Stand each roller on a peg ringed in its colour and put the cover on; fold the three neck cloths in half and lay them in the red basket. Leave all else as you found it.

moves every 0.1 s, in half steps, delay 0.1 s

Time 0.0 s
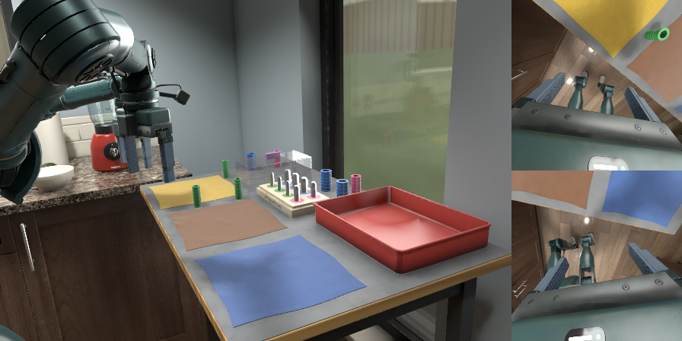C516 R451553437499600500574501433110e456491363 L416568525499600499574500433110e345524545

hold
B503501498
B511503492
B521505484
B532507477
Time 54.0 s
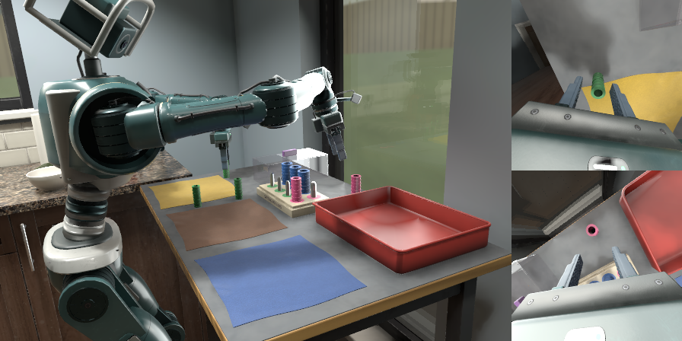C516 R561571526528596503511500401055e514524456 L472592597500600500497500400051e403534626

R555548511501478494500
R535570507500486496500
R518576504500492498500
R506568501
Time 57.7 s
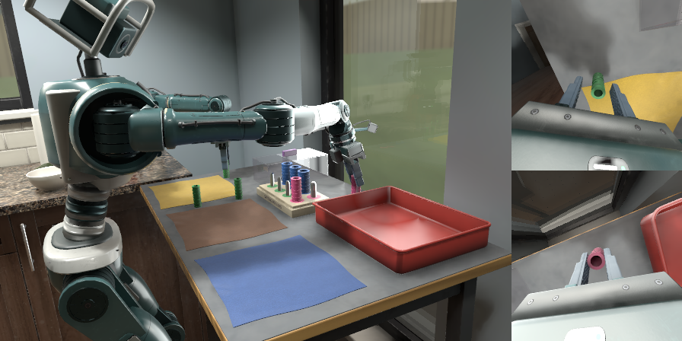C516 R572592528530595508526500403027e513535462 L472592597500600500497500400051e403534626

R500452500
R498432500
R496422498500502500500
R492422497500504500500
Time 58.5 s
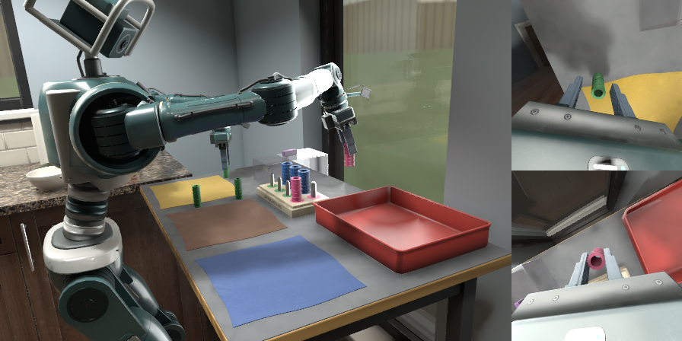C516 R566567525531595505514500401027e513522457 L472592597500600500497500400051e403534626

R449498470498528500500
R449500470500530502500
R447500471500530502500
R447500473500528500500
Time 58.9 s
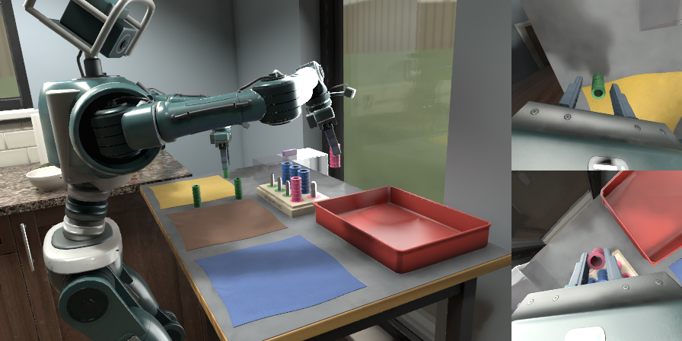C516 R554567518531595498492500400027e514521449 L472592597500600500497500400051e403534626

R447502473500528500500
R449504470500528502500
R456510474500524502500
R464520479498520500500
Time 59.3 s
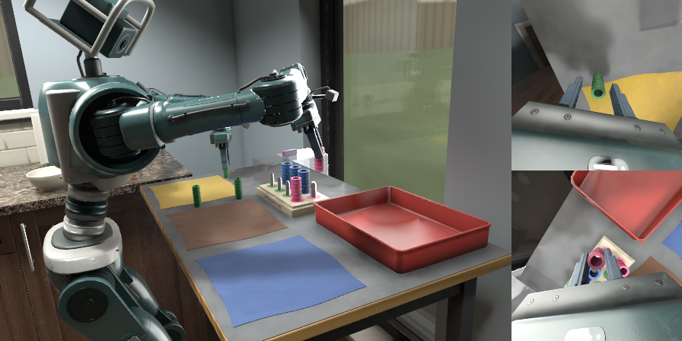C516 R543567512530595492471501404027e514520443 L472592597500600500497500400051e403534626

R477524488498512500500
R492522497
R498512500
R500504500
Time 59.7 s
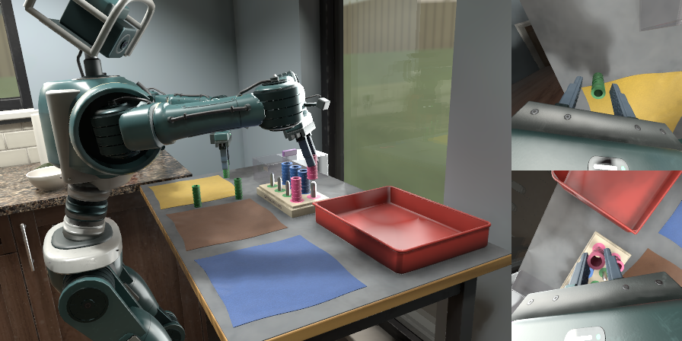C516 R539572510529595489464500407027e514522441 L472592597500600500497500400051e403534626

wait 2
R504504500500502500500
R506508499
R504508500
R500508500
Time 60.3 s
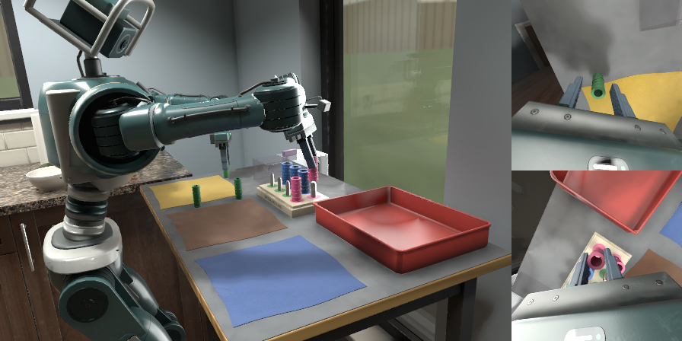C516 R539573509529595489464500407027e515523441 L472592597500600500497500400051e403534626

R500512500
R500518500
R500522500
R500526500
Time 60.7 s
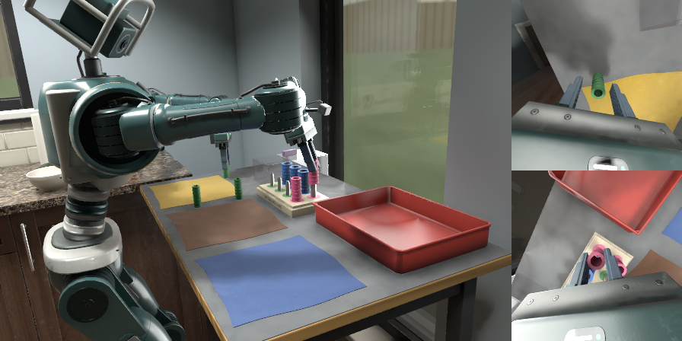C516 R539576510529595489464500407027e515524441 L472592597500600500497500400051e403534626

R500526500
R500526500
R500524498
R500520500
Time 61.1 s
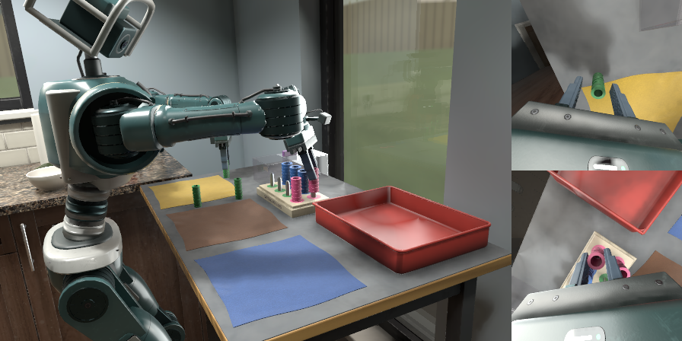C516 R539581510529595489464500407027e515527441 L472592597500600500497500400051e403534626

R500514500
R500508500
R500504500
hold
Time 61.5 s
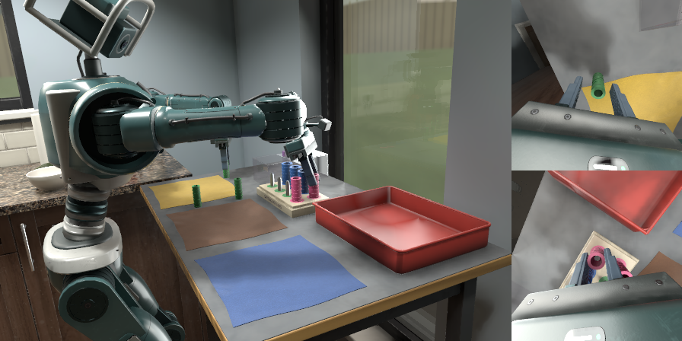C516 R539585509529595489464500407027e515529441 L472592597500600500497500400051e403534626

hold
R500502500500500500509
hold
hold
hold
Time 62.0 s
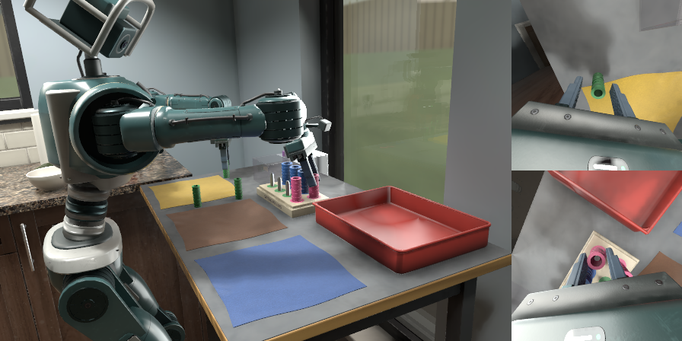C516 R539585509529595489464500407036e515529441 L472592597500600500497500400051e403534626

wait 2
R500486500
R500470500
R498448502
R490434505500500502503
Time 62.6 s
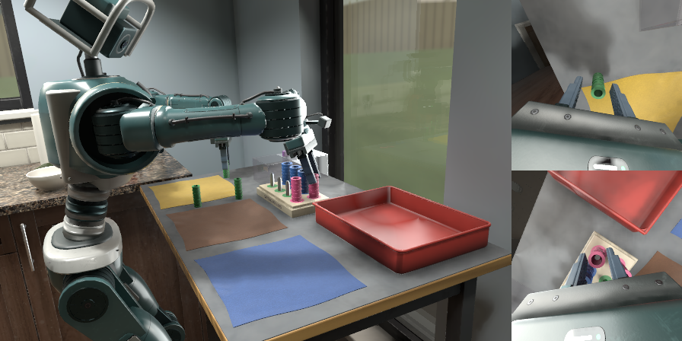C516 R539582509529595489464500407036e515527441 L472592597500600500497500400051e403534626

R468444519503500506500
R443466533505500510503
R425486541505500512500
R421496543503500512500
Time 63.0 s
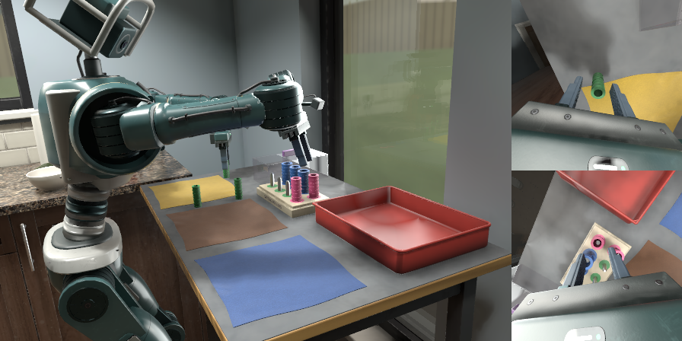C516 R532571513525596491464500407041e515522443 L472592597500600500497500400051e403534626

R422502545503498514500
R420502545505500514505
R419502543505500514500
R421500543505500514500
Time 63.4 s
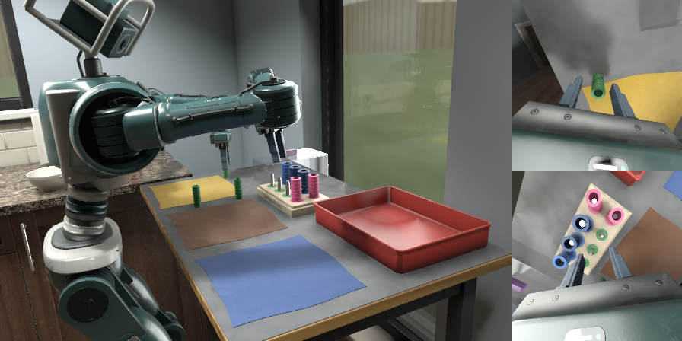C516 R515570523516599494464500407046e514523452 L472592597500600500497500400051e403534626

R422500545505500514500
R422504545505500512504
R423516541505500512500
R433532536505500512500
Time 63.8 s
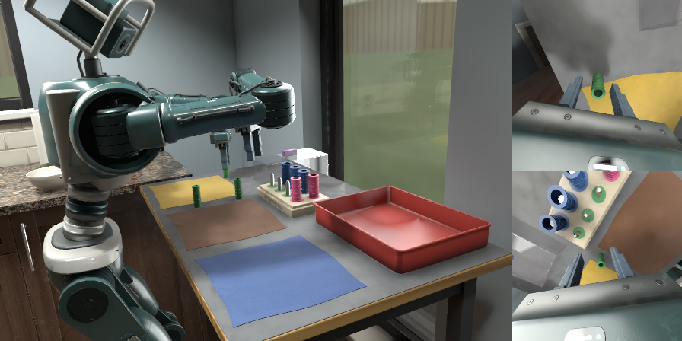C516 R497570533506600497464500407050e513525462 L472592597500600500497500400051e403534626

R454556526503500508500
R477576514502500504500
R492576505
R500566500
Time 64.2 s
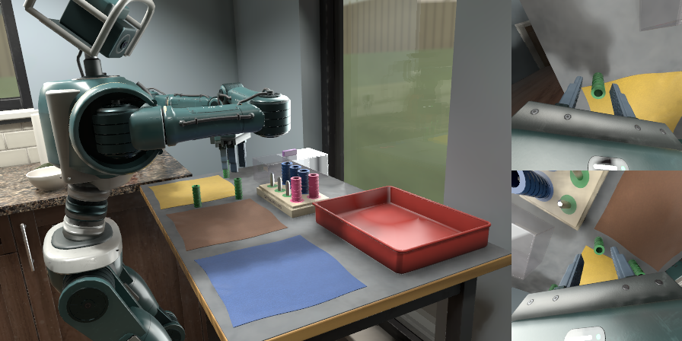C516 R487582539500600500464500407050e511532468 L472592597500600500497500400051e403534626

R500546500
R500528500
R500512500
hold
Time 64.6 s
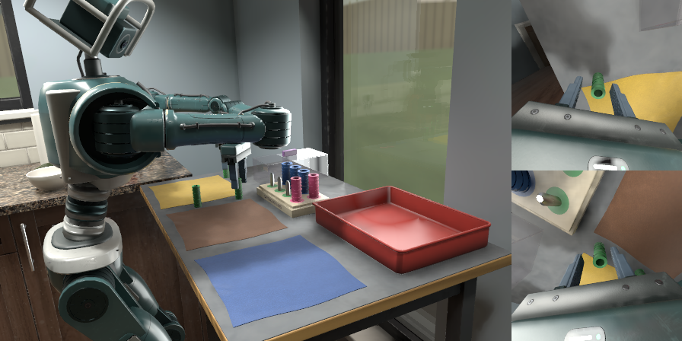C516 R486593539500600500464500407050e511537467 L472592597500600500497500400051e403534626

hold
R500500496500500500497
R497500492
R497500494500500500497
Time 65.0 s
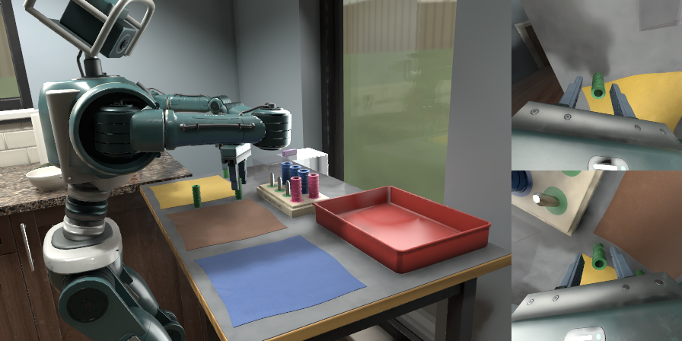C516 R486593538500600500464500407047e511538467 L472592597500600500497500400051e403534626

R500500498500500500497
R500500500500500500497
R500500500500500500497
R500500500500500500497
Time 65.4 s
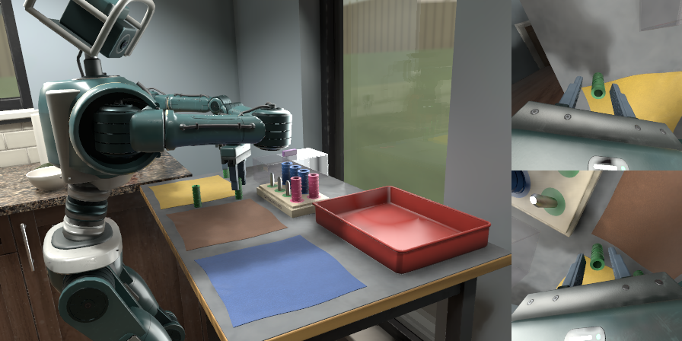C516 R486593538500600500464500407041e511538466 L472592597500600500497500400051e403534626

R500500500500500500497
R500500500500500500497
R500500500500500500497
R500500500500500500497
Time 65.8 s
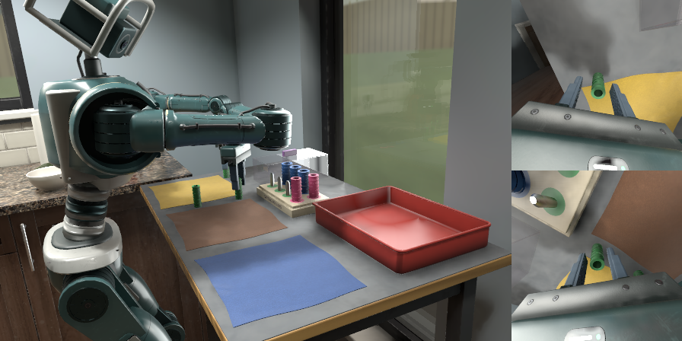C516 R486593537500600500464500407035e511538466 L472592597500600500497500400051e403534626

R500500500500500500497
R500500502500500500497
R500500502500500500497
R500500500500500500497
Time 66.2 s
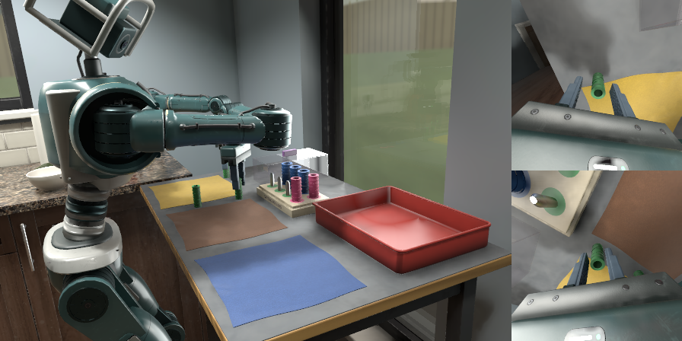C516 R486593538500600500464500407029e511538467 L472592597500600500497500400051e403534626

R500500500500500500497
R500500500500500500497
R500500500500500500497
R500500500500500500497
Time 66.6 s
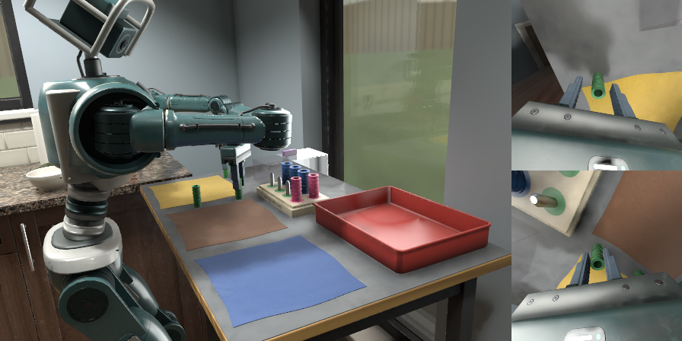C516 R486593538500600500464500407023e511538467 L472592597500600500497500400051e403534626

R500500500500500500497
R500500500500500500497
hold
R500500500500500500497
hold
R500500500500500500497
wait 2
R500488500
R500472500
